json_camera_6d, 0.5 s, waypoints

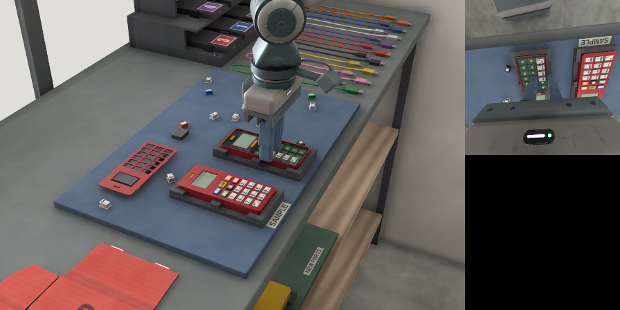R 60 -10 916, -1 82 57, -46 50 -73, 21. Camera 556, 0 -82 -57
{"arm": {"position": [0.060, -0.010, 0.916], "rotation": [0.887, 0.265, -0.377, -0.461, 0.499, -0.734], "gripper": 0.021}}

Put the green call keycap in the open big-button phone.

{"arm": {"position": [0.063, -0.028, 0.912], "rotation": [0.871, 0.282, -0.402, -0.491, 0.490, -0.720], "gripper": 0.019}}
